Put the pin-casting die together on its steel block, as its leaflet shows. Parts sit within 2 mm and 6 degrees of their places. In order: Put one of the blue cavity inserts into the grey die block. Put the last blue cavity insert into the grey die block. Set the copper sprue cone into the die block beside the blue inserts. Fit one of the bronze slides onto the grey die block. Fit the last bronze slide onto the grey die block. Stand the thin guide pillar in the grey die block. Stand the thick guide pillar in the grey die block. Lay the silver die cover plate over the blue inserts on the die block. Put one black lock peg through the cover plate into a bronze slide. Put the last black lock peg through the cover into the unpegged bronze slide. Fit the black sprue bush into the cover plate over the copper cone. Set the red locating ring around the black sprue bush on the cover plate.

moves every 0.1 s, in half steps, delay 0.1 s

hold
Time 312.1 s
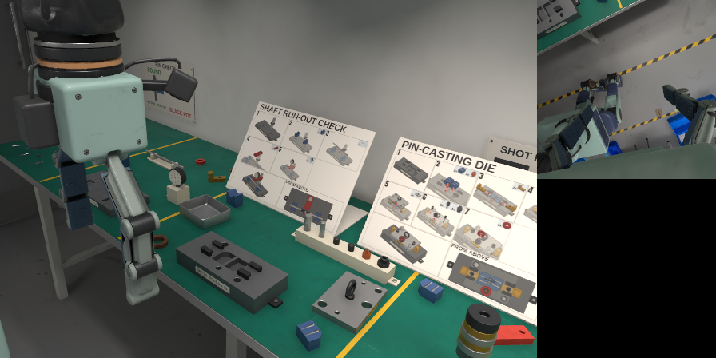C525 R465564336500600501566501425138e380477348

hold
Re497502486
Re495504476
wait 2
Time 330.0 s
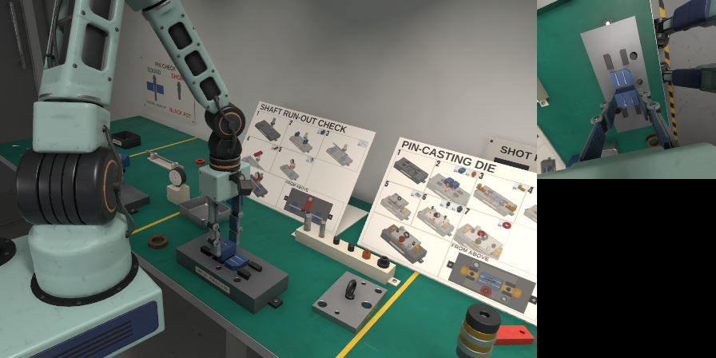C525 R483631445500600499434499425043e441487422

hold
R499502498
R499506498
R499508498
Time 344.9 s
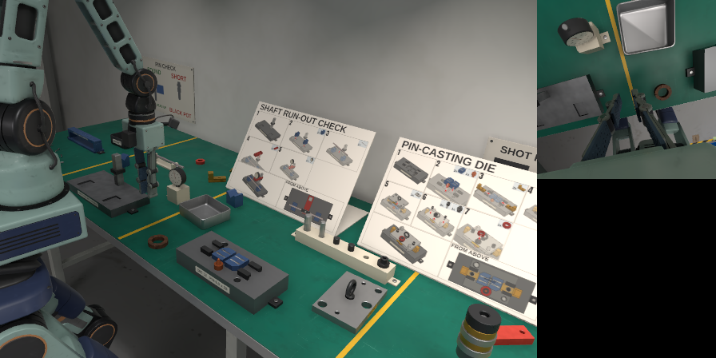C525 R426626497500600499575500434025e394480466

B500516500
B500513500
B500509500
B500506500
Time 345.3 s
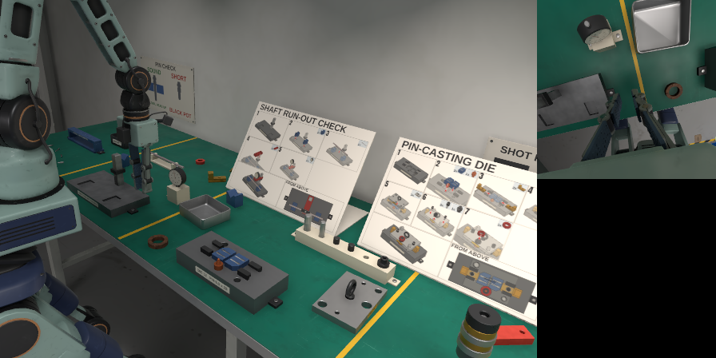C525 R421626503500600499575500434025e389480472

hold
hold
hold
hold
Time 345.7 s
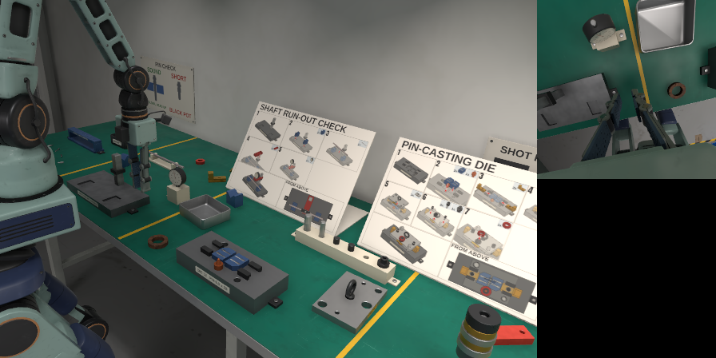C525 R420626504500600499575500434025e388480473

hold
R503474505500502500511
R510448515500504500500
R525436541500512500500
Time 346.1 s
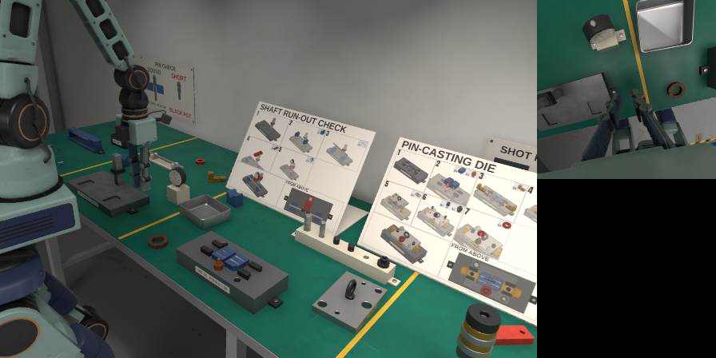C525 R421624504500600499575500433026e388479471

R541438569500520500500
R553452587500524500500
R558470594500526500500
R562484601499528498500
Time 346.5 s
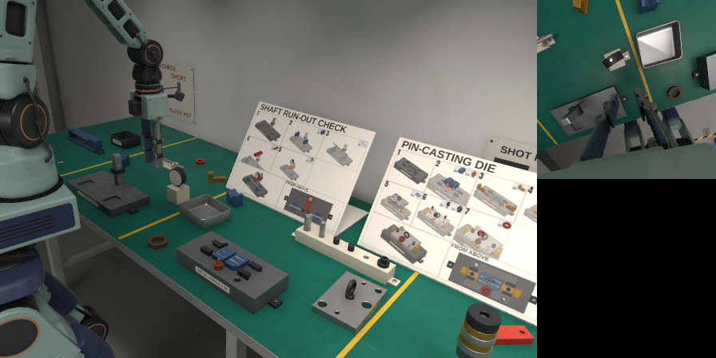C525 R428611517500600500566500425036e387479471

R561492604499530498500
R558498603502528499500
R561500604504528498500
R562508601504528498500
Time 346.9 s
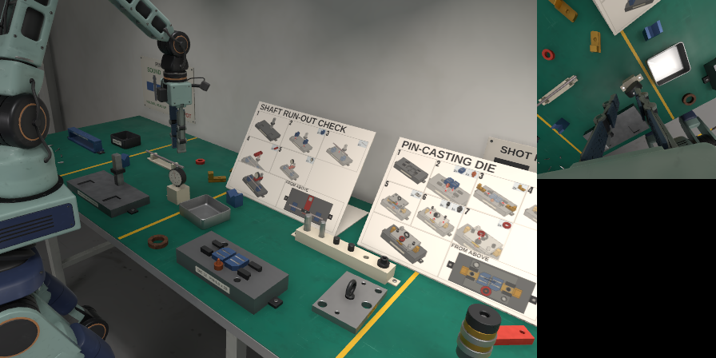C525 R442608540500600499548499412036e392488489

R558518598502528499500e529566580
R556536593502526499500e532578580
R549558585502522499500
R534582559504516498500
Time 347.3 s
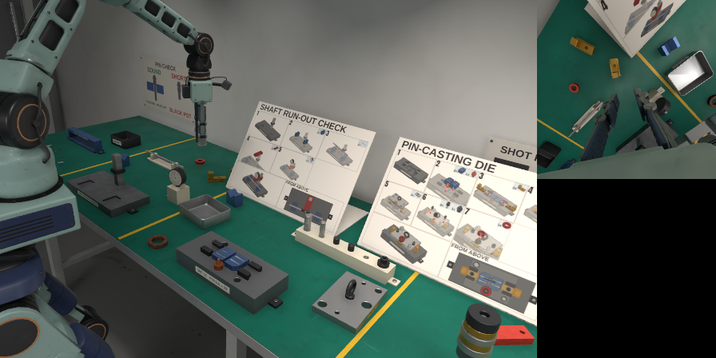C525 R454612561499600499529499404036e399503507

R520596530504508498500
R507582510
R501556502
R500528500
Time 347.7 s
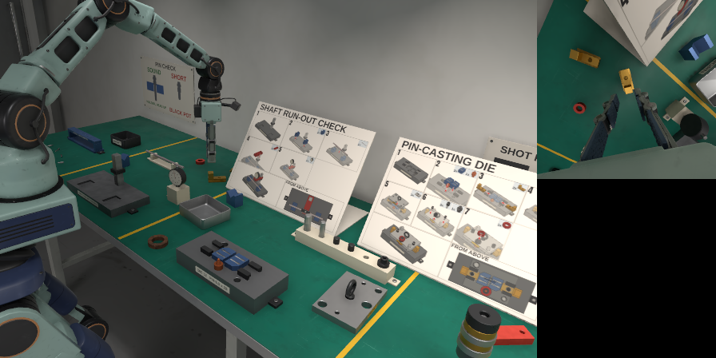C525 R459631569499600499522499402036e405517517

hold
hold
hold
hold
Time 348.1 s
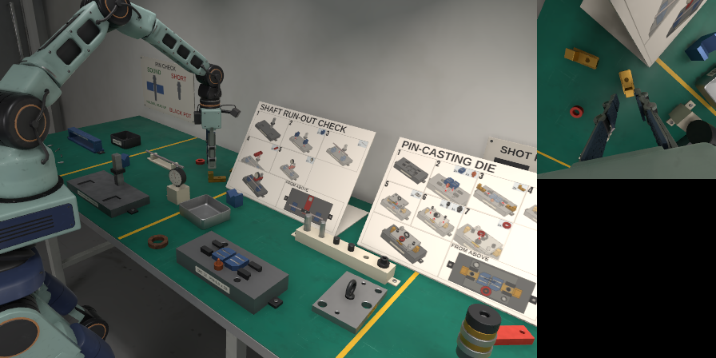C525 R459634569500600500522500402036e406518517

R499518494500502500500
R498534487500504500500
R500538491
R501530497
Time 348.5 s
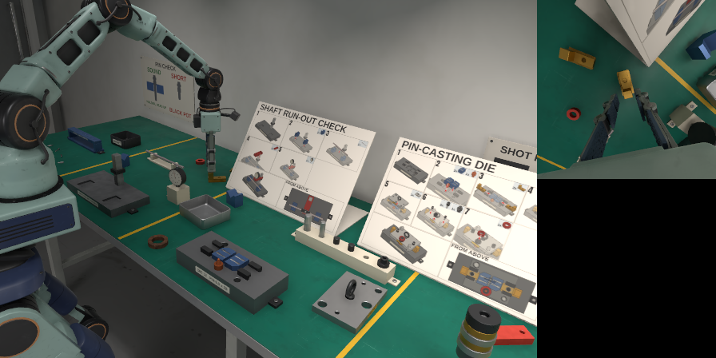C525 R459638568500600500520500402036e406519518

R500524500
R500518500
R500510500
hold
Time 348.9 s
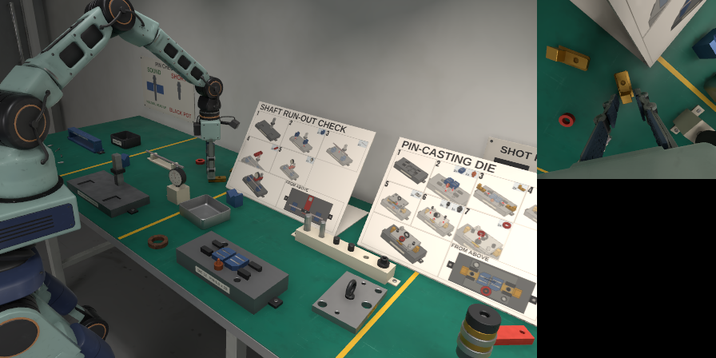C525 R459643568500600500520500402036e407522519

hold
hold
R502500499500500500473
hold
R500500500
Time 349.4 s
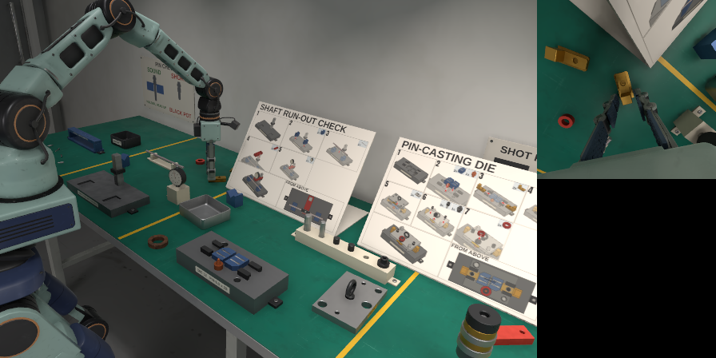C525 R459644567500600500520500402034e407522519

hold
hold
hold
R500486500
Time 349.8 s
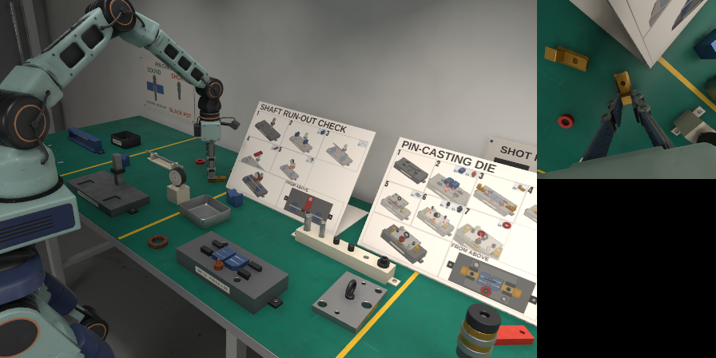C525 R459644568500600500520500402019e407522519

R500460500
R500428491500504500500
R499406476500506500500
R500408451500512500500
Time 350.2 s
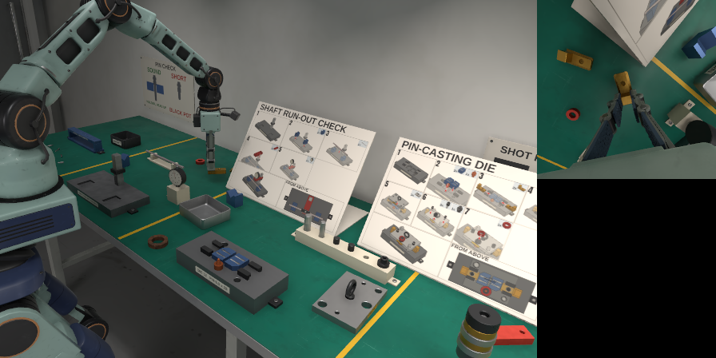C525 R459633566500600500518500402019e406517517

R502426420500520500500
R502454398498526501500e479438450
R503476386498528501500e483448453
R501490383498530501500e489456452
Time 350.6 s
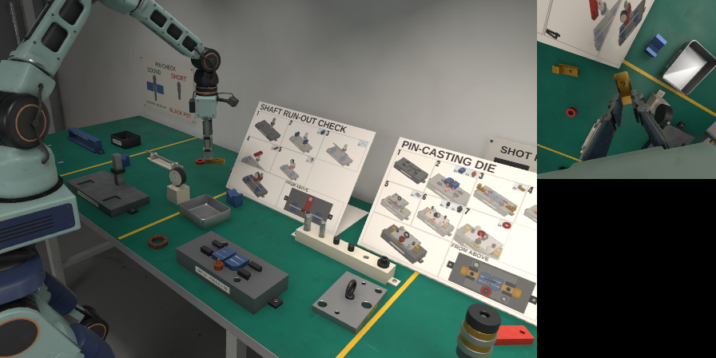C525 R460619548500600501503501400019e401502506

R503498382498530501500e495462455
R501502383498530501500e499468458
R501504383498530501500e501472457
R503504382498530501500e503476458
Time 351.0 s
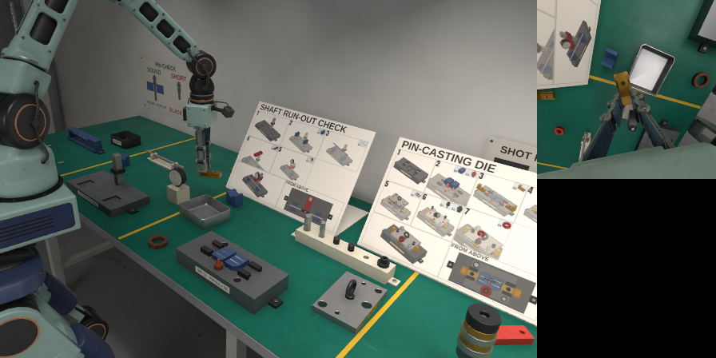C525 R460619522500600501480501402019e399493495

R503504382498530501500
R501504381498530501500
R502504385498528501500
R502506385498528501500
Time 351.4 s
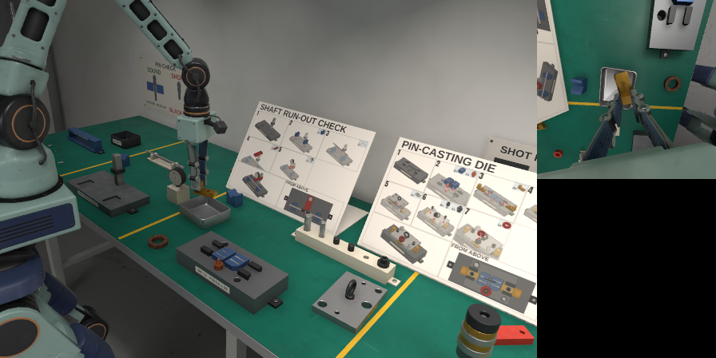C525 R460620497500600501458500409019e401488485

R502510385498530501500
R502520389498528501500
R502532394497526499500
R502540419497520499500
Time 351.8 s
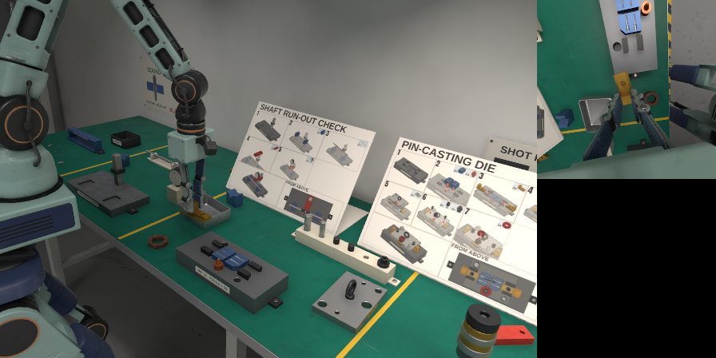C525 R461624472499600501440500420019e405486477

R500542455500512500500
R501534484
R500514496
hold
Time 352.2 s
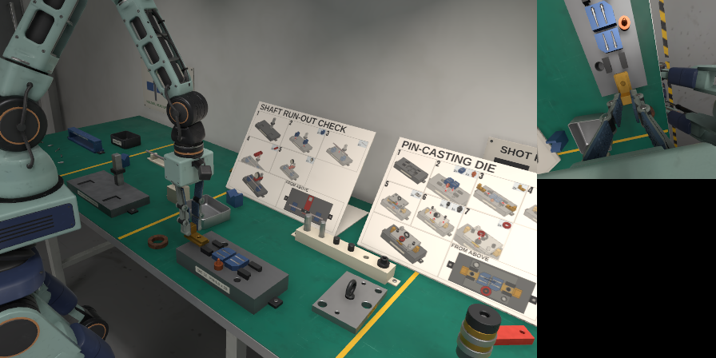C525 R461632463499600501434500425019e414489476

hold
R501500502
R504502503
R506506504
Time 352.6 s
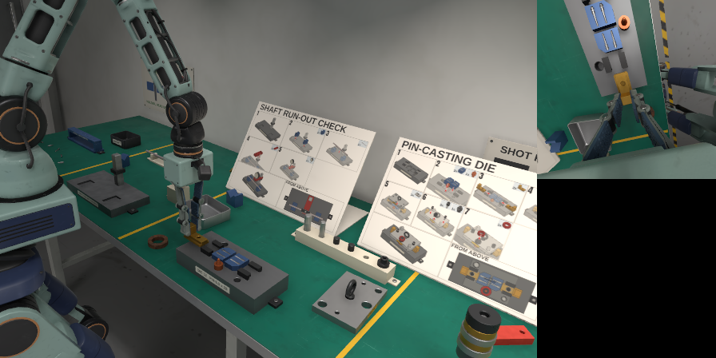C525 R461632463499600501434500425019e415489476

R505508502
R504506498
R508504494
R512502489
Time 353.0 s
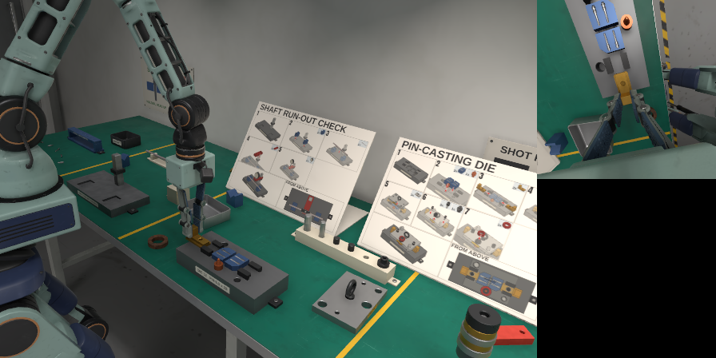C525 R462633463499600500434500425019e416490477

R512500489500500500500
hold
hold
hold
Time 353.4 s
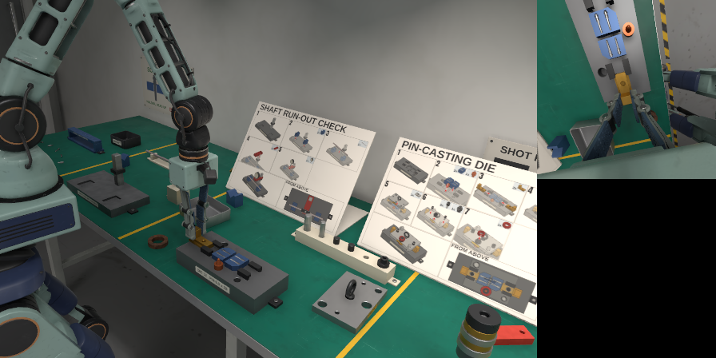C525 R464633462499600500434500425019e418490476

R513500487
R526500476
R528500475
R520502481
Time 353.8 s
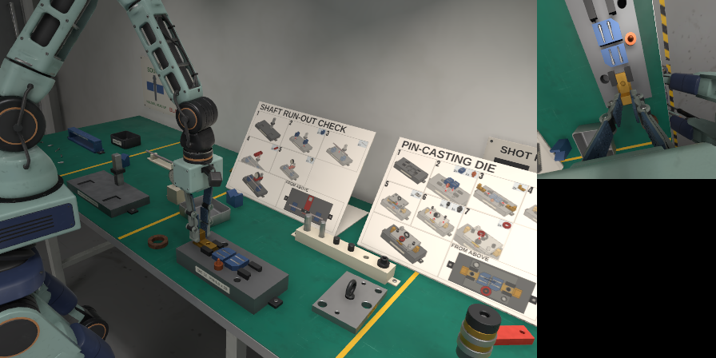C525 R468633459499600500434500425019e420491476

R510502488
hold
hold
hold
R499502498498500501510
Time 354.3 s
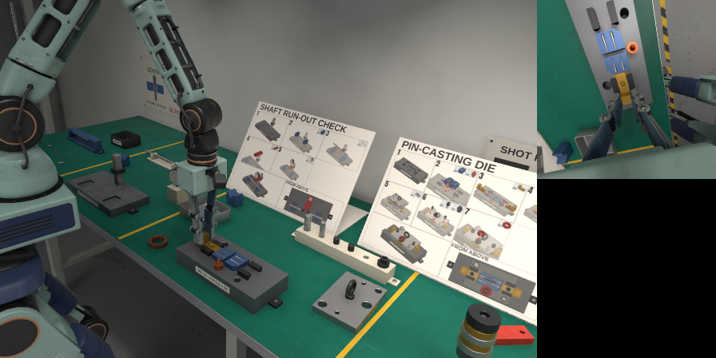C525 R470633457500600500434500425019e422492475

hold
hold
hold
R501484502
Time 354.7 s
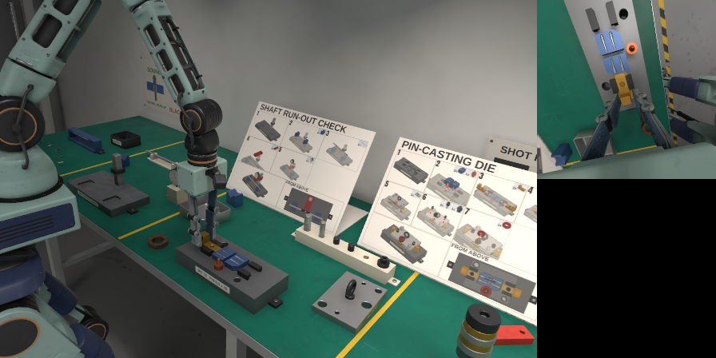C525 R470634456499600500434499425029e422492475

R499458503
R496438524502492499500
R492432560504478498500e433468500
R490444592503466496500e433474505
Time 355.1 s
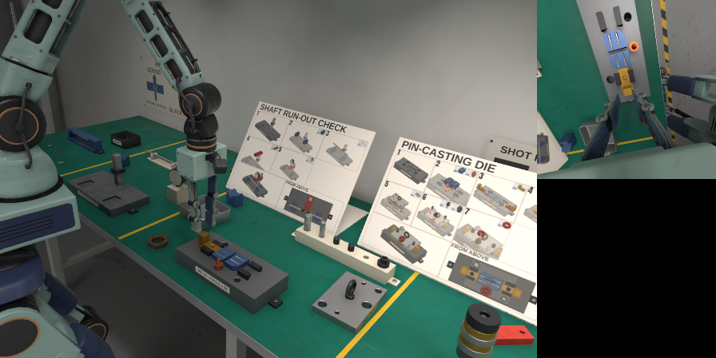C525 R469624460500600501438501422029e416488474

R488466614503460496500
R488486623505456497500
R490496622505454497500
R491502623504454496500
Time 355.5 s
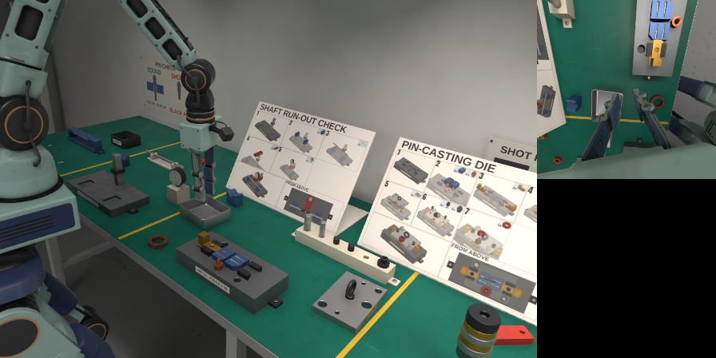C525 R467617484502600504464504407030e404485476

R491504625505454493500
R492504623506456495500
R494504622506456495500
R498504624505454493500
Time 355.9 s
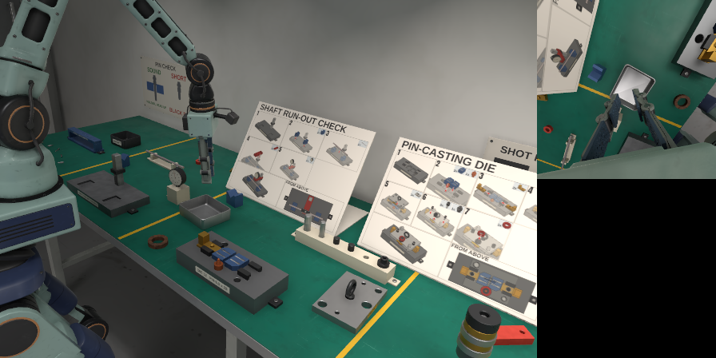C525 R465618511504600508498508400029e403487482

R500504625505454493500
R501504623504456491500
R506504623506456490500
R508504622506456490500
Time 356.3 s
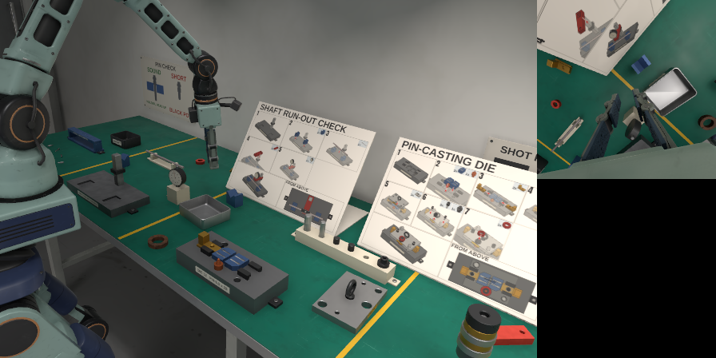C525 R465619538507599512532509406029e404492492

R512504622504454491500
R516506622504454489500e514548551
R525506620504456489500
R530510617504458487500
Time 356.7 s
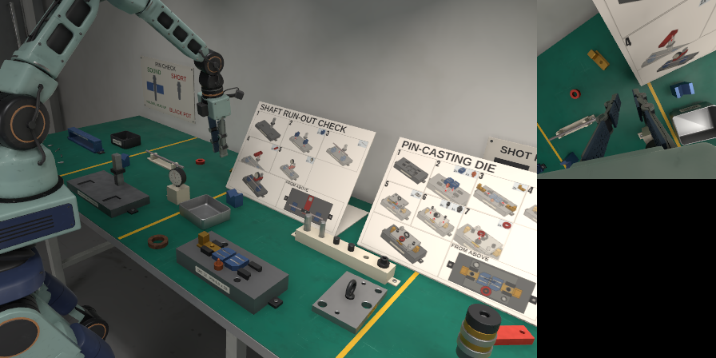C525 R468620565508598516563508422029e407501502

R539516613504458487500
R545530603503460487500
R550548591504462489500
R543558563503472492500
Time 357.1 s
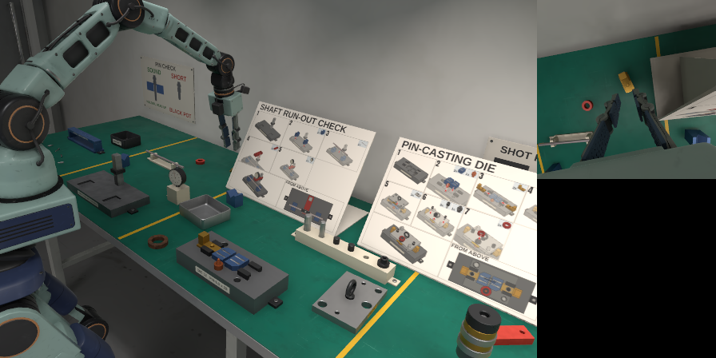C525 R476625588511597520584502446029e415518513

R528554533504486494500
R510538511
R504518500
R504506498502500499500
